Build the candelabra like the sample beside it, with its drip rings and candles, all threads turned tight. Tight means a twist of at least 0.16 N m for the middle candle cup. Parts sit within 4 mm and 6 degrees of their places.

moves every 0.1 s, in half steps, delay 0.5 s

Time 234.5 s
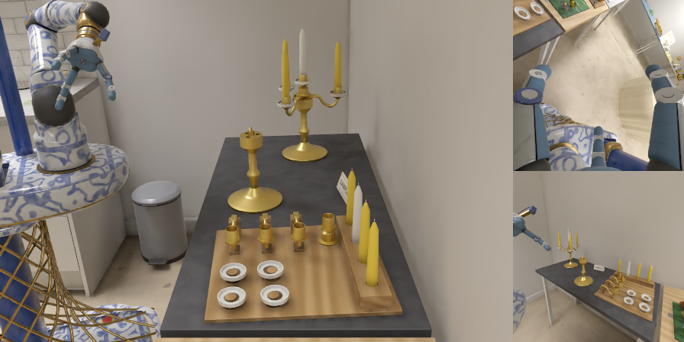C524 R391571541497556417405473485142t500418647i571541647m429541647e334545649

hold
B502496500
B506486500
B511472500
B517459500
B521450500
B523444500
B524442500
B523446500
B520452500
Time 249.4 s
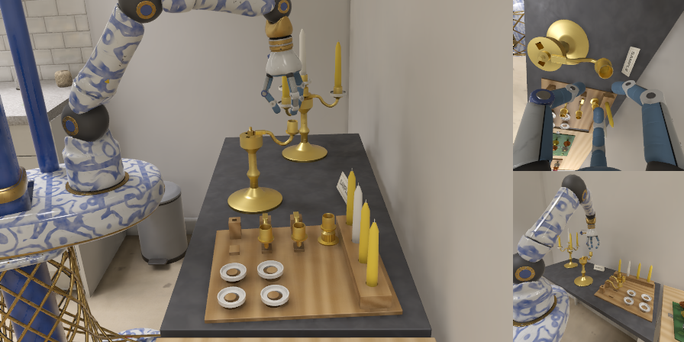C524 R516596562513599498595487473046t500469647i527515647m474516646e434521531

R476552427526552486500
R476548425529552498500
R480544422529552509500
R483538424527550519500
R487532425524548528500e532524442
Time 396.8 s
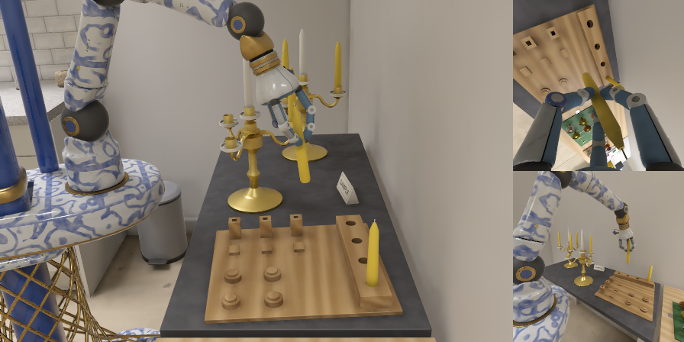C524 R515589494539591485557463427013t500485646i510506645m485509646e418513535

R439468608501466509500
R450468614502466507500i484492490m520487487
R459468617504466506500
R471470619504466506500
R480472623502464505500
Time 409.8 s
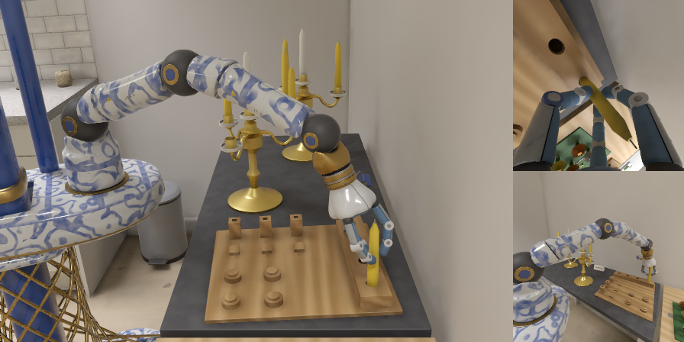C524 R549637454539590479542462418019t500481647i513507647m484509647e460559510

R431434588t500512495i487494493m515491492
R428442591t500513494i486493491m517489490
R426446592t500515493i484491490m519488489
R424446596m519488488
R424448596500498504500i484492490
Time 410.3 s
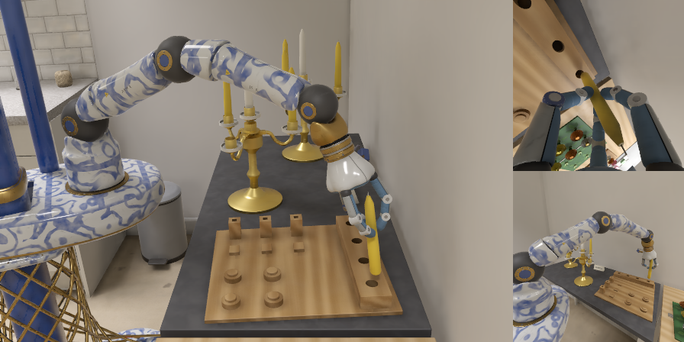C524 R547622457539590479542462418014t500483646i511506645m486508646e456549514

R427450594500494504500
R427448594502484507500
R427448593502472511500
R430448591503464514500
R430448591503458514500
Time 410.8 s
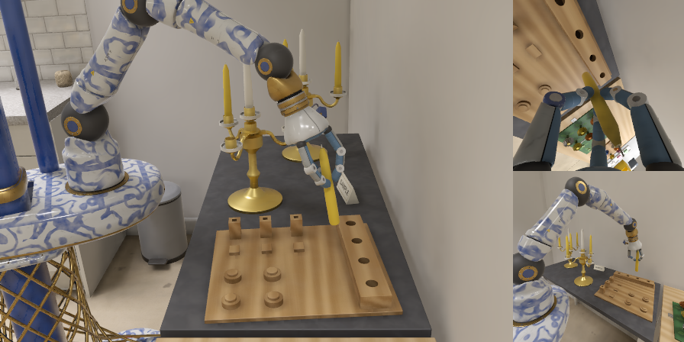C524 R529606480540589478542461418013t500484646i510505645m487508646e437523531

R429448593504456512500
R429448593504458512500
R429448595503468510500
R428450597502480505500t500515492i485493491m518487488
R428454597
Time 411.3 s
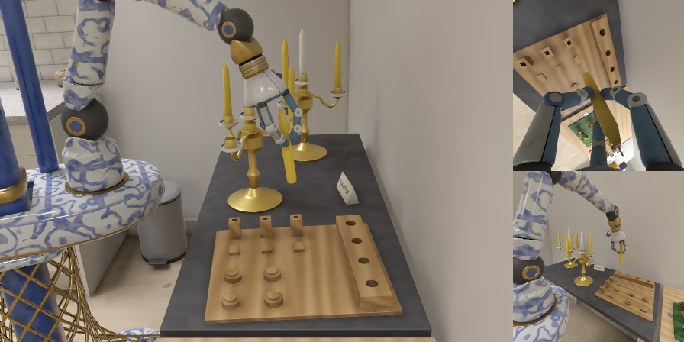C524 R510593504538592485558465427013t500484646i510506645m487508646e414511541

R432466592501496503500
R449496569
R467524543
R486524520
hold
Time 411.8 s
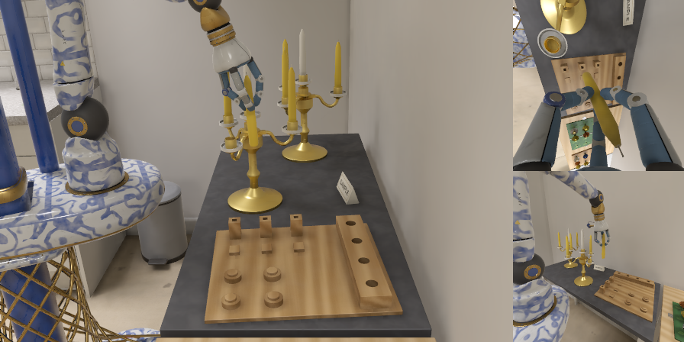C524 R491580529534594498580470447013t500484646i510506645m487508646e391507545

hold
R500500500
hold
hold
hold
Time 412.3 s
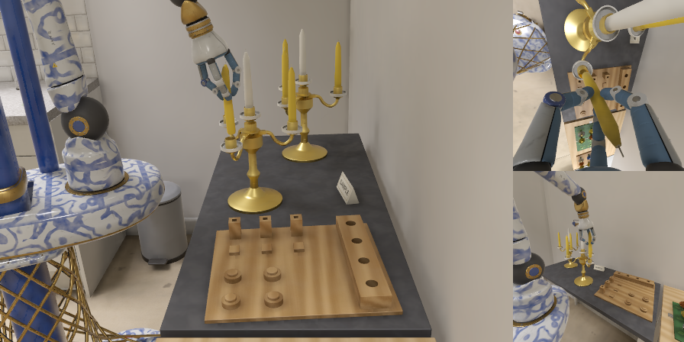C524 R480579545533594498581471449013t500484646i510506645m487508646e378508546

R502500501499500502500
R504502501498500506500i485494492m519487487
R504504501497500508500
R504504501495500507500
R503506499
R501508498
R498510499
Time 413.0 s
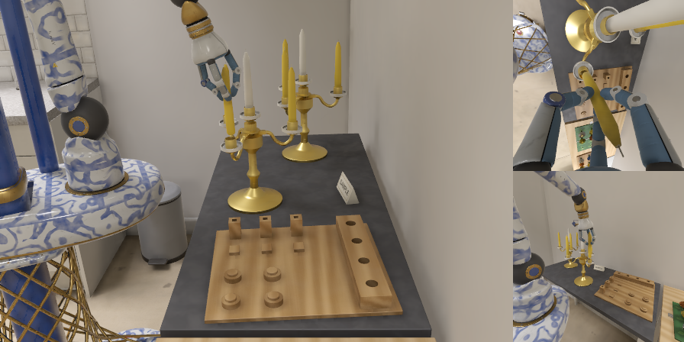C524 R480579545532595499581472449013t500484646i510506645m487508646e379508546

R500510500
R500510500
R500512500
R498510499
R500510500
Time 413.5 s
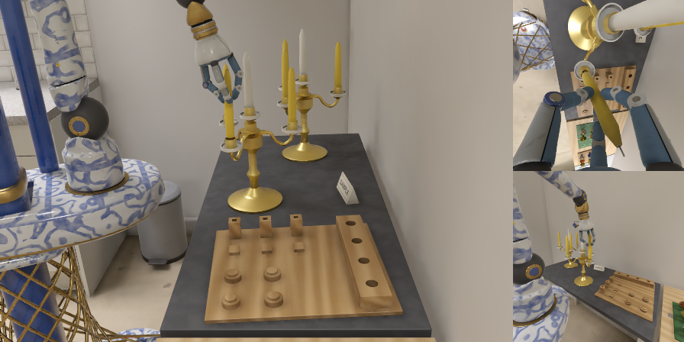C524 R480581545528596496582474449013t500484646i510506645m487508646e382508546

R500512500
R500514500
R500514500
R500514500
R500514500
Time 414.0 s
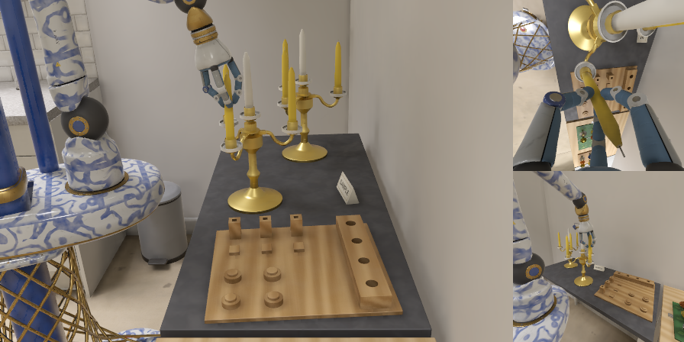C524 R480584545528596496582474449013t500484646i510506645m487509646e383508546

R500512500
R500510500
Ri486494493m518486487
R500502500
R500500500
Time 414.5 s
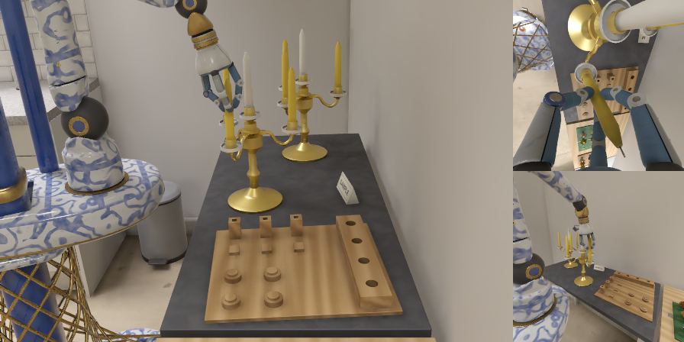C524 R480587545528596496582474449013t500484646i510506645m487509646e383508546

R500498500
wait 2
Rt500511494i489495495m514489491
Rt500504498i496498498m505496497
Rt500499500i501500500m499500500
Rt500499500i501501500m499501500
Rt500498500i502501500m499501500
Rt500498500i502501500m499501500
Rt500494500i507504500m495502500
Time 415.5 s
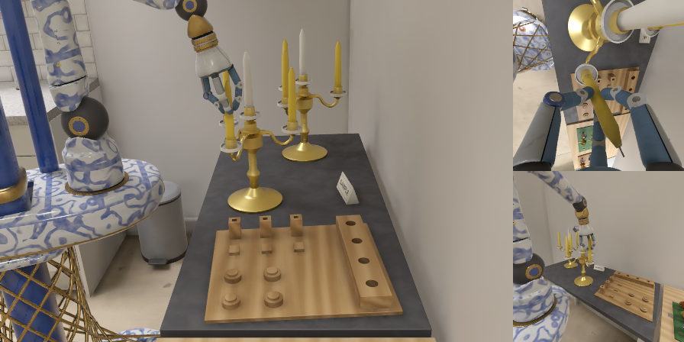C524 R480588545528596496582474449014t500483646i511506645m486509646e384508546

Rt500492500i510506501m492504500
Rm493503500
hold
Ri503502500
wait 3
R500494500t500496500i504502500m497502500
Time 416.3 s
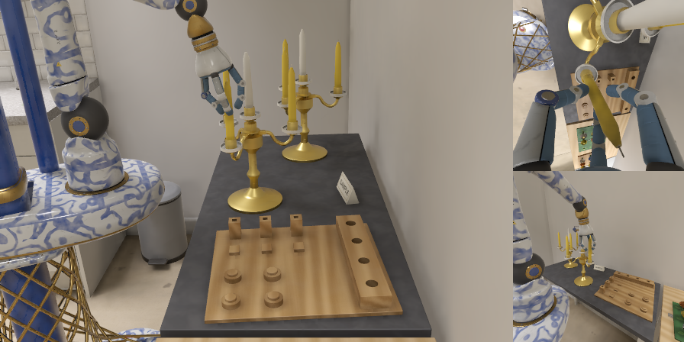C524 R480588545528596496582474449033t500474646i520512646m479513646e384508546

R502470501t500493500i506503500m494504500
R502440501
R502418501
R498408499
R487408500
R468416499
R442432500e450508507
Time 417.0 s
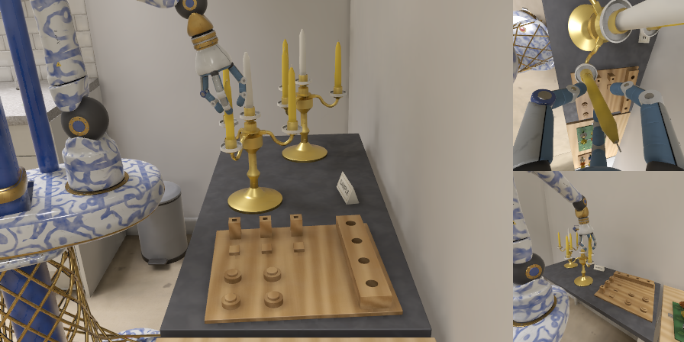C524 R480585545528596496582474449043t500470646i526515646m475515646e383508546

R423448499
R423464501
R435476502
R463488501
R485496501
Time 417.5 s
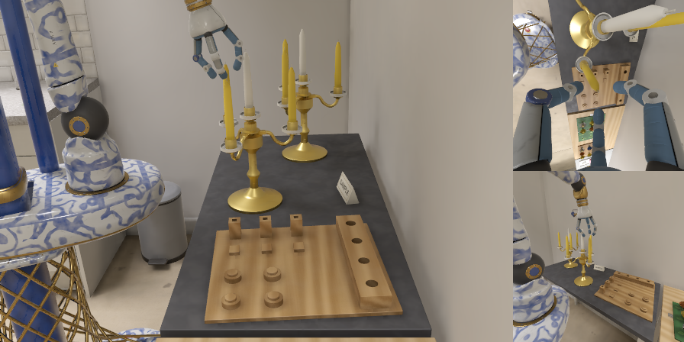C524 R477563545528596497582474450051t500466646i529517646m471517646e378508546

hold
hold
hold
hold
hold
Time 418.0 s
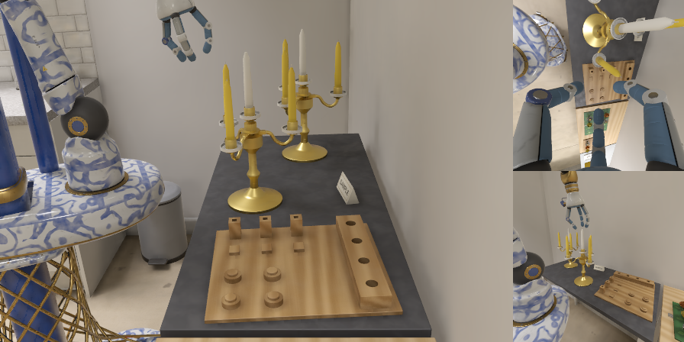C524 R461554545529596496582473450051t500466646i529517646m471517646e363512547

hold
hold
hold
hold
hold
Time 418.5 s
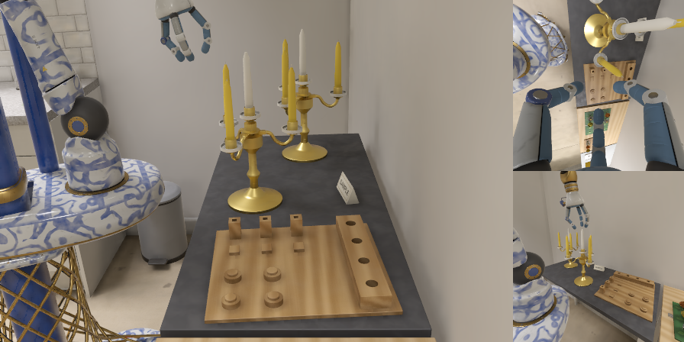C524 R460554545528596496582474450051t500466646i529517646m471517646e363512547

hold
hold
hold
hold
hold
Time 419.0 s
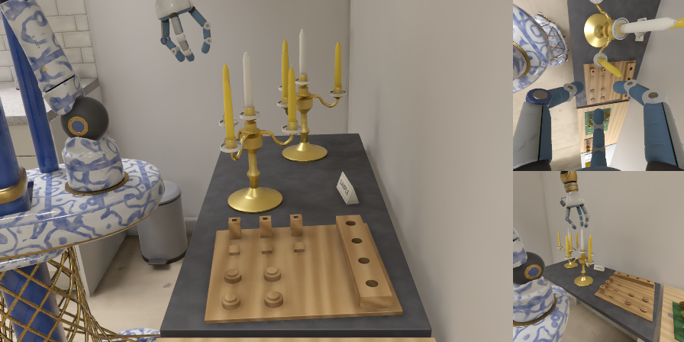C524 R460554545528596496582474450051t500466646i529517646m471517646e363512547

done
